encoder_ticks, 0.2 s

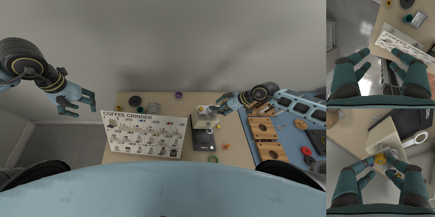R joints 53 80 -82 109 -91 45 56, 431 -300 958, 22 35 -91, -85 53 0, 26, tips 19 -21 130, 19 21 131, -19 20 130, -19 -21 130. L joints 98 88 -95 137 -88 92 -21, 332 297 1125, 0 0 -100, 35 -94 0, 44, tips 19 30 131, 19 -30 131, -19 -31 131, -19 30 131. Torso joints 844. Base. Head 0 62. Camera 117 0 1525, 47 0 -88, 0 -100 0
2653,2956,1120,3289,1009,2556,2683,26,19,-21,130,19,21,131,-19,20,130,-19,-21,130,3161,3045,971,3605,1052,3093,1814,44,19,30,131,19,-30,131,-19,-31,131,-19,30,131,844,0,0,2048,2047,2752

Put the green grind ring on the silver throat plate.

2655,2957,1121,3291,1009,2558,2687,32,19,-26,131,19,26,131,-19,26,131,-19,-26,131,3161,3045,971,3605,1052,3093,1814,45,19,31,131,19,-31,131,-19,-31,131,-19,31,131,844,0,0,2048,2046,2752
